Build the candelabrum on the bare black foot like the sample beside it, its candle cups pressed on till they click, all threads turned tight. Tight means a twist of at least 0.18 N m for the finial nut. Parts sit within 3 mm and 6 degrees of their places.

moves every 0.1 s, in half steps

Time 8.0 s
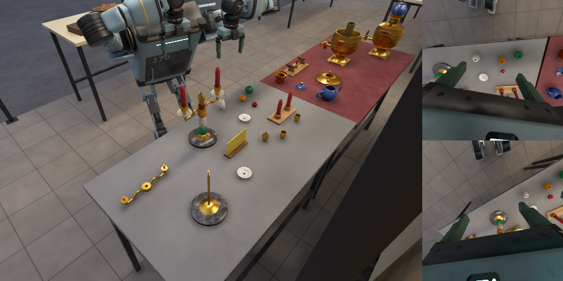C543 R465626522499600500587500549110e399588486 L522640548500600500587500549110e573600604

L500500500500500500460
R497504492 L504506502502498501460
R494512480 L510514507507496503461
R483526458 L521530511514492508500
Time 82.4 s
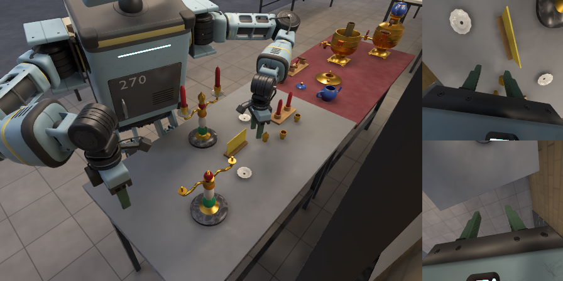C543 R448636343500600499563499422054e372596354 L547677449500600500475500597049e573597518

L561538575
L557536570
L542528553
L529518534
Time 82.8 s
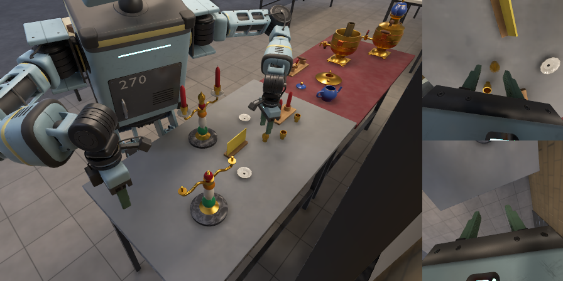C543 R448636343500600499563499422054e372596354 L559684463500600500475500597049e568597533

L513508516
L505502504
L500500500
hold
hold
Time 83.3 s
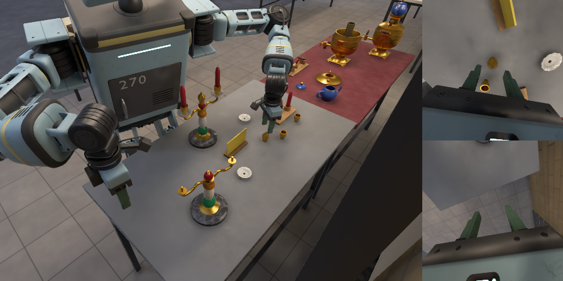C543 R448636343500600499563499422054e372596354 L561685466500600500475500597049e567596535

L500510500
L500524500
L500538500
L500546500
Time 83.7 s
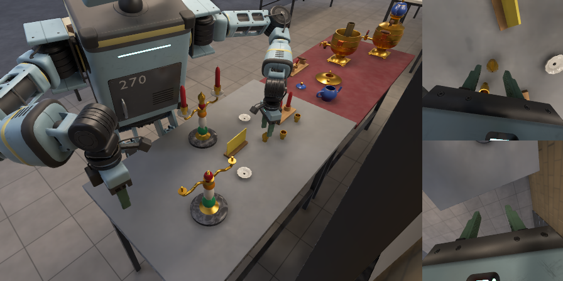C543 R448636343500600499563499422054e372596354 L561691465500600500475500597049e568597533

L500546500
L500540500500502500500
L500532500
L500524500
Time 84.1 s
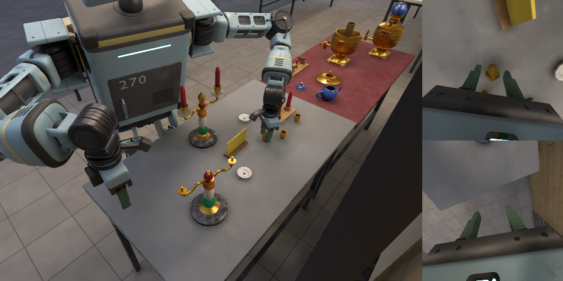C543 R448636343500600499563499422054e372596354 L561699465500600500476500597049e570600529

L500514500
hold
hold
L500500500500500500470
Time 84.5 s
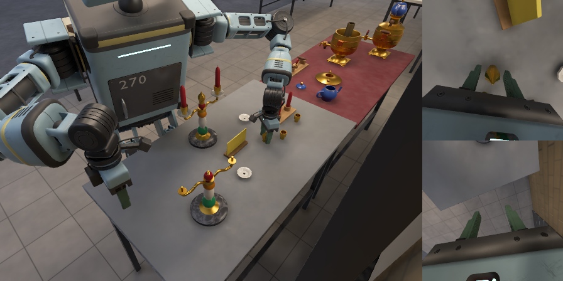C543 R448636343500600499563499422054e372596354 L561700465500600500476500597049e570600528

hold
hold
hold
L500496500
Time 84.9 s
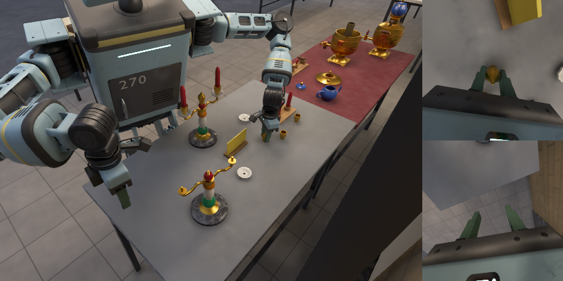C543 R448636343500600499563499422054e372596354 L561700465500600500476500597029e570600528

L500482500
L497466497
L489450484500498500500
L482438470500496500500
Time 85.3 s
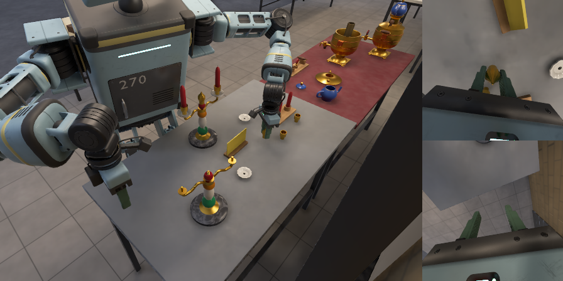C543 R448636343500600499563499422054e372596354 L560692463500600500475500597029e569599530

L466436448500494500500e512490468
L455438428500494500500
L448438419500494500500
L446440420502494501500
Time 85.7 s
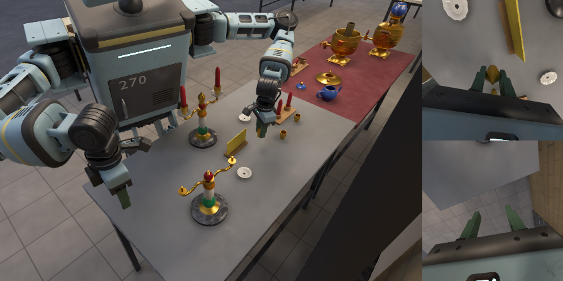C543 R448636343500600499563499422054e372596354 L550678449500600500470500596029e573597520

L447440420502492501500
L447440420500492500500
L446440420500492500500e507478405
L446440420500494500500
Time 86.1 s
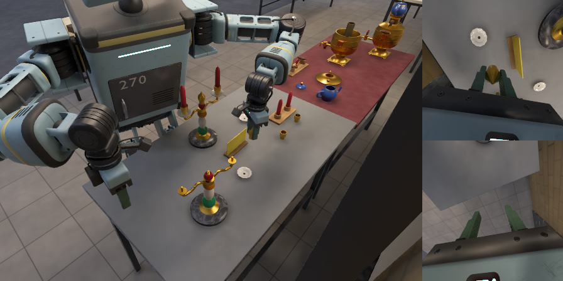C543 R448636343500600499563499422054e373596354 L538665432500600501465499594029e575594500

L448438419500494500500
L447440420499492502500
L446440420497492501500
L446444420498494499500e473470406
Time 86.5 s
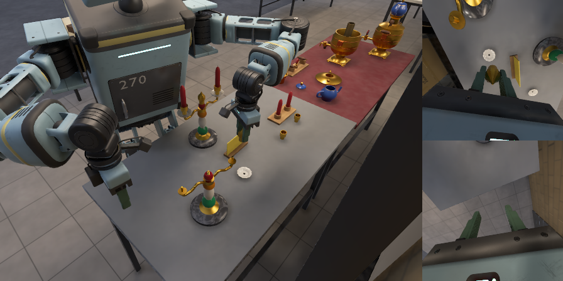C543 R448636343500600499563499422054e373596354 L526653415500600500460500592029e572589479

L445452415500494500500e464468402
L442458412500492500500
L441468409500492500500
L440478408498492499500
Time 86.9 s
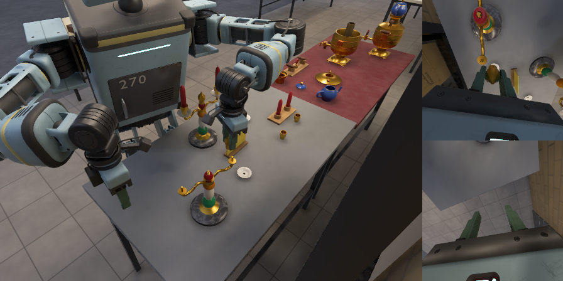C543 R448636343500600499563499422054e372596354 L513644396500600501455499589029e563584458

L440488408498494499500
L444496414498494499500e437496420
L456500435e450496444
L473502458497496501500
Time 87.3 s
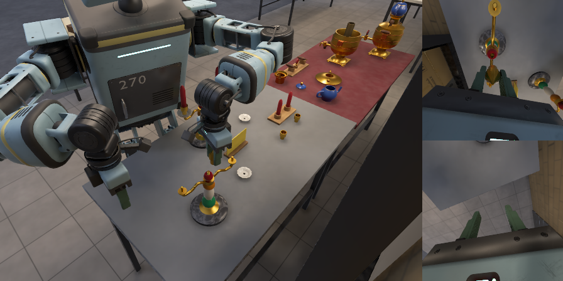C543 R447636343500600499563500422054e373596354 L502643380500600501452500588029e550583442

L489502480
hold
hold
L500500500
hold
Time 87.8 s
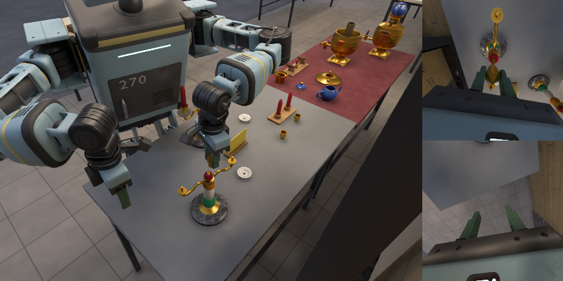C543 R448636343500600499563499422054e372596354 L501644378500600500451500587029e549584440

hold
hold
L493510497
L486522492
L486526492503500499500
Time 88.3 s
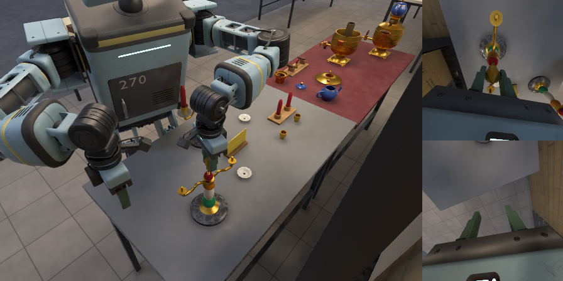C543 R448636343500600499563499422054e372596354 L499647377500600500451500587029e547585439

L493522497
L498520499
L500518500
L500512500
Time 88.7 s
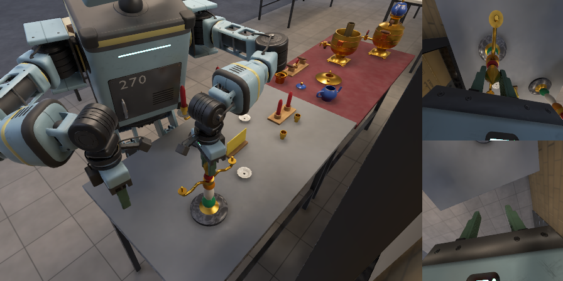C543 R448636343500600499563499422054e372596354 L499651377500600501451499587029e546588437

L500504500
hold
hold
L500504500500546500500
L500504500500592500500e500502500
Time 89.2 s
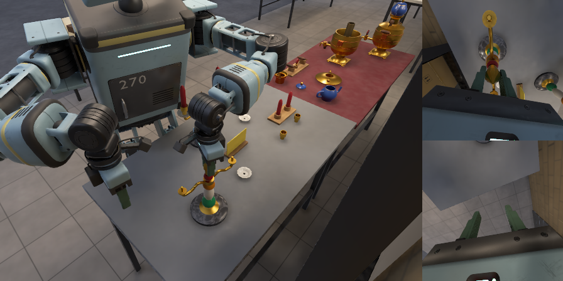C543 R448636343500600499563499422054e372596354 L499651377500600501471499596029e546588437

L500504500500610500500
L500504500500612500500
L500504500500614500500e500502500
L500504500500612500500
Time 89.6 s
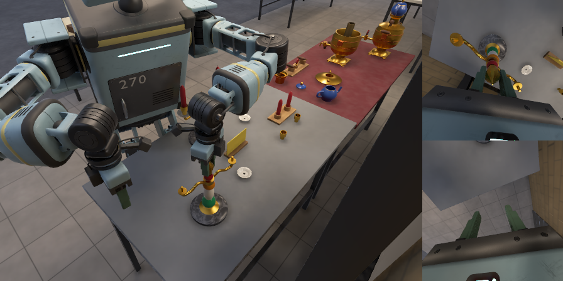C543 R448636343500600499563499422054e372596354 L499651377500600500551500586029e546588437

L500504500502612501500
L500504500503612499500e500504500
L500504500501612498500
L500504500501614498500
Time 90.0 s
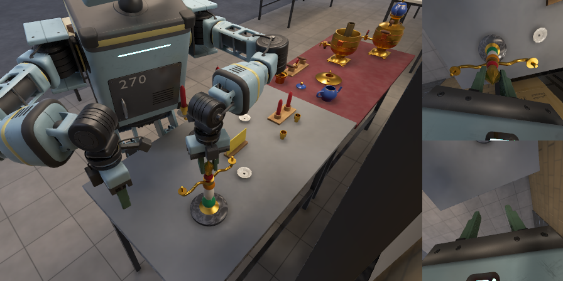C543 R448636343500600499563499422054e372596354 L499651377500600500598500522029e547589438

L500504500501614498500e500502500
L500504500501612498500
L500504500501612498500
L500504500501612498500e498500499
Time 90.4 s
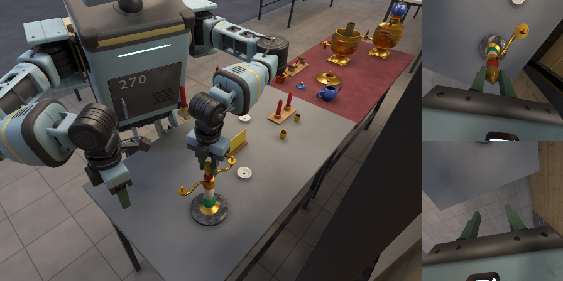C543 R448636343500600499563499422054e372596354 L499651377500600499582500443029e547590438

L500504500501612498500
L500504500501612498500
L500504500499612497500e501502498
L500504500499612497500
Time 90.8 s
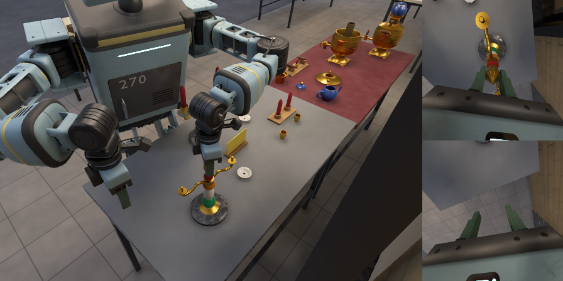C543 R448636343500600499563500422054e372596354 L499651377499600499514500401029e547590438

L500504500499612497500
L500504500499614497500e498500499
L500504500499612497500
L500504500500612500500
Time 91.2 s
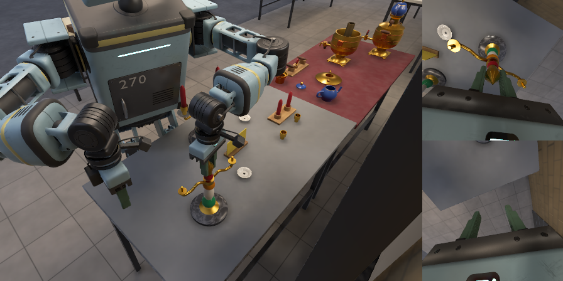C543 R448636343500600499563499422054e372596354 L499651377499600500437499422029e547591438

L500504500500612500500e500502500
L500504500500612500500
L500504500500612500500
L500504500500612500500e500502500
